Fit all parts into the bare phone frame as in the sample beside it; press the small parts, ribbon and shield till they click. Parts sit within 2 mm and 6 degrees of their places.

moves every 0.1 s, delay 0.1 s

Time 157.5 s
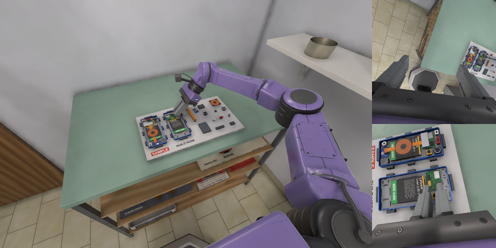C548 R489623378441577476462500593013e575571328 L379538305506594532582477552094e439505235 E478548

R500503500
hold
hold
R500500500500499500505
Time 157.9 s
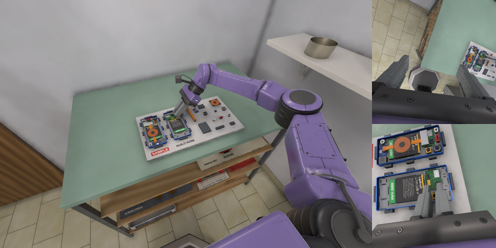C548 R489624378441577476462500593013e575572328 L379538305506594532582477552094e439505236 E478548

hold
R500499499500500500500
R500497499
R500494500
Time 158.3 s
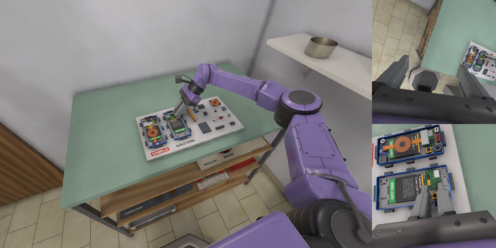C548 R489624378442577475462500592018e575571328 L379538305506594532582477552094e439505235 E478548

R500495500
R499497500
hold
R499500500500500500483
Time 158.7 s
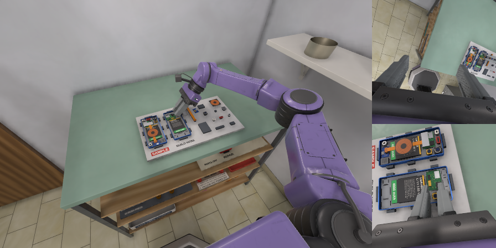C548 R489623378441577476462500592018e575571328 L379538305506594532582477552094e439505235 E478548

R500500500
hold
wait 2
R500502500
R500504500
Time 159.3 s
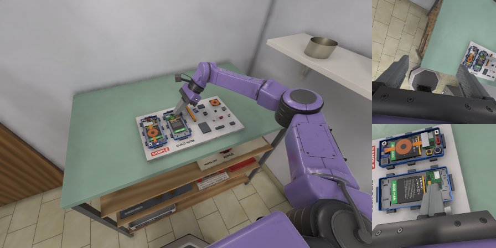C548 R488623378441577476462500592000e575571328 L379538305506594532582477552094e439505235 E478548

R500505500
R500505500
R500507500
R500509500
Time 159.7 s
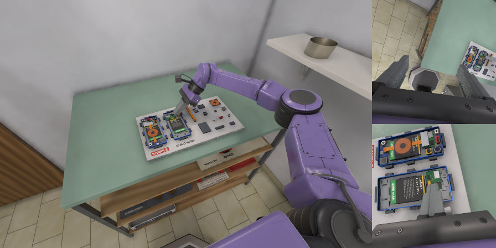C548 R488623378441577476462500592000e575571328 L379538305506594532582477552094e439505236 E478548

R500511500
R500513500
hold
hold
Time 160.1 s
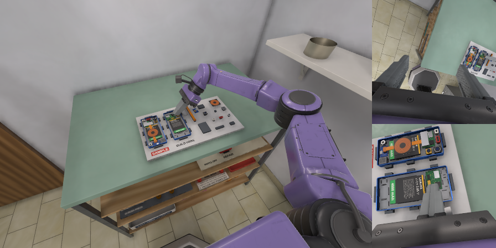C548 R488624379440577476462499593000e575572329 L379538305506594533582477552094e439505236 E478548

R500512500
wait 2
R500504500
R502496500
R509491504499499499500
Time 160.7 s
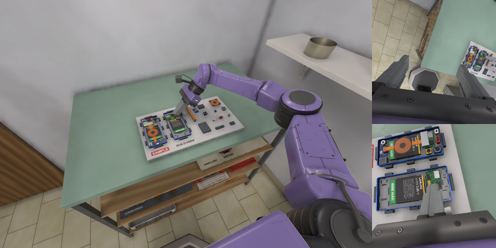C548 R489624378441577476462500592000e575571328 L379538305506594532582477552094e439505236 E478548

R520488508500498499500
R533490513501496499500
R541495516501495499540
R540501517500495499540
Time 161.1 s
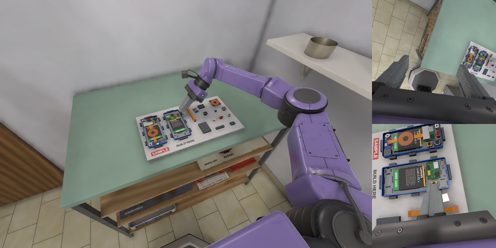C548 R499620383443578474458500591000e577570328 L379538305506594532582477552094e439505236 E478548

R533504514500495499540
R522505509501496499540
R513506505501497499540
R506504502500498499540
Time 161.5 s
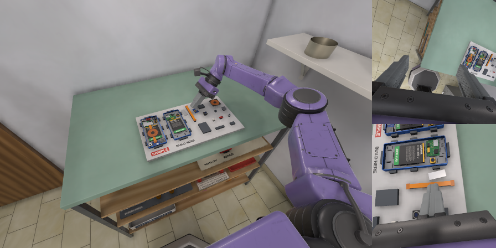C548 R509622387445579471453500588010e576570328 L379538305506594532582477552094e439505235 E478548

R502502501500499500534
R500501500500500500500
hold
hold
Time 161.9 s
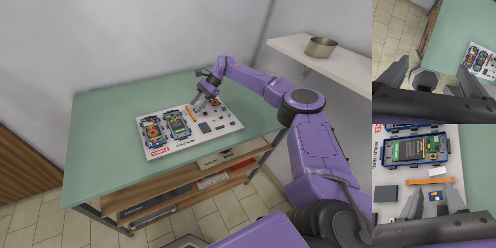C548 R510622387446579471453500588044e576570328 L379538305506594532582477552094e439505235 E478548

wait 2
R500504500
R500508500
R500510499
R500507500
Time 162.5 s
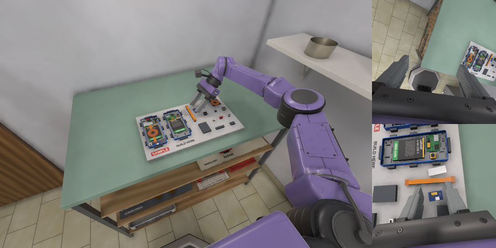C548 R510624387446579471453500588044e576571328 L379538305506594532582477552094e439505235 E478548

R500504500
hold
hold
R500500500500499500484
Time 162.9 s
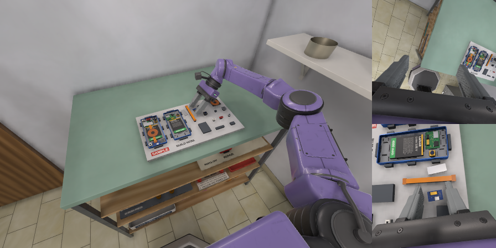C548 R510626387445579471453500588044e576572328 L379538305506594532582477552094e439505235 E478548

hold
hold
hold
hold
R500495499
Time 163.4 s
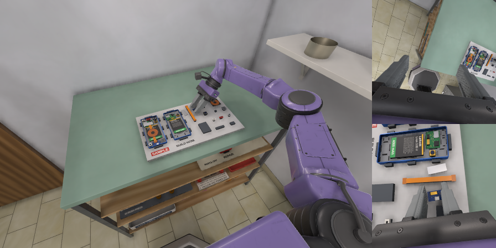C548 R510626387446579470452500588030e575572328 L379538305506594532582477552094e439505235 E478548

R499489499500501500500
R498487498500505500500
R497489496500509500500
R496492491500514500500
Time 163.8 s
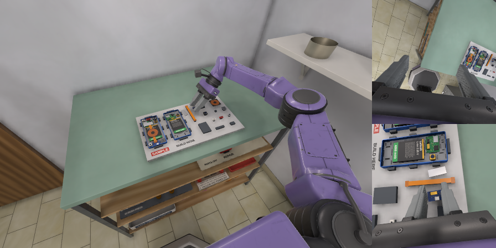C548 R509622386444579474457500590030e579570327 L379538305506594532582477552094e439505235 E478548

R494494487500518500500
R493494485500521500500
R492494484500522500500
R492496483500521500500
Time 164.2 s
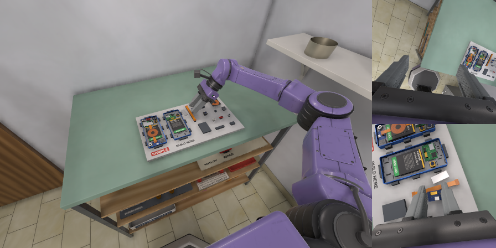C548 R506620381440579489481500598030e591569321 L379538305506594532582477552094e439505235 E478548

R491497483500521501500
R492498483500521501500
R492498483499521501500e517502488
R492499483499521500500e516502488
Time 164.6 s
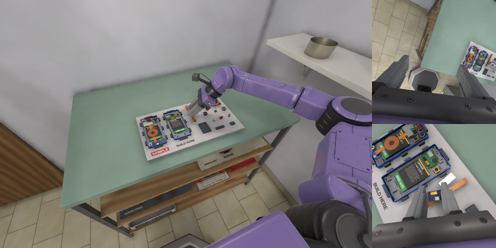C548 R504619375438579504505499600030e598569317 L379538305506594532582477552094e439505235 E478548

R492499483499521500500
R492499483500521500500
R492499483500521500500
R492500483500522500500
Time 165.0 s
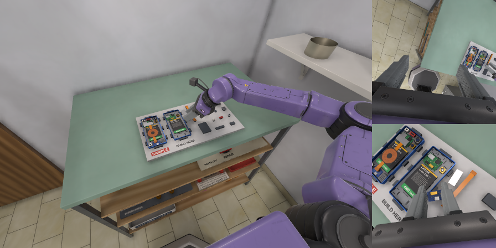C548 R500619368442579522535499593030e603569312 L379538305506594532582477552094e439505236 E478548

R493501483499522500500
R493501483499522501500
R493501483500521500500
R493502483500521500500
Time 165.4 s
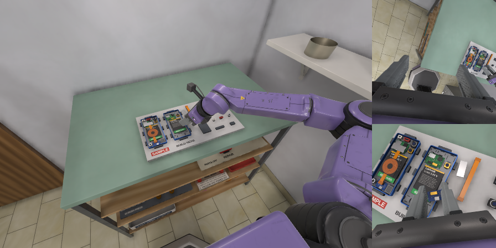C548 R498619362449579535558500582030e604568312 L379538305506594532582477552094e439505236 E478548

R493503483500522500500
R494504484500522500500
R494504485500522500500
R496505488500521500500
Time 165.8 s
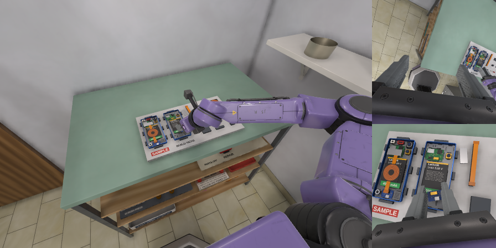C548 R495621355463579550580500560030e598566317 L379538305506594532582477552094e439505236 E478548

R497505491500521500500
R499505494500517500500
R499504497500513500500
hold
